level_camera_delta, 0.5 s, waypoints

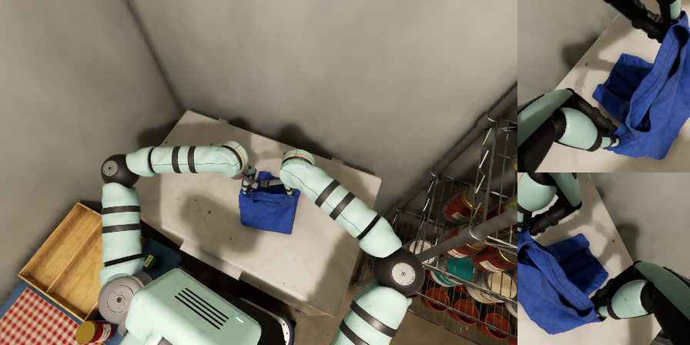R 30 749 327, -5 92 -38, 9 38 92, 0, tips 12 34 106, 19 43 106, 3 44 106. L -103 769 357, -18 91 -38, -39 -42 -82, 0, tips 13 -30 106, 18 -42 105, 4 -44 106. Base. Camera 966, -7 88 48, 100 8 0

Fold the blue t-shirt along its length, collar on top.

R514527542498501501501t503524490i497486494m501492496 L512523536495500502499t502474490i497516493m500507496 B500500500
